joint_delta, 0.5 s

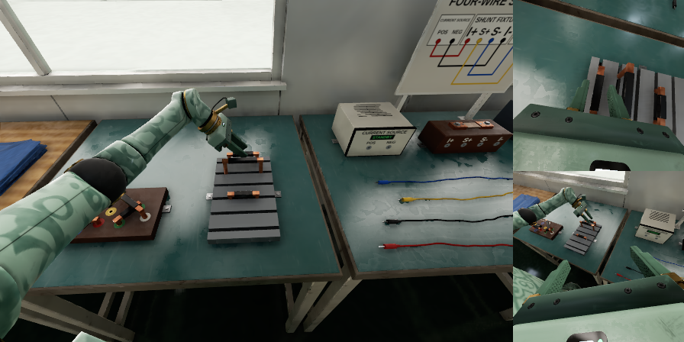R joints 75 76 -15 139 -97 90 -13, 365 -212 415, 55 60 -58, 78 -61 11, 110. L joints 67 28 -41 52 -122 90 -91, 662 212 75, 21 -62 -76, -95 -33 0, 34. Torso joints 299. Base. Camera 160 23 517, 68 20 -71, 28 -96 0

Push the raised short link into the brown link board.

L498495499486503493493466 B500500500
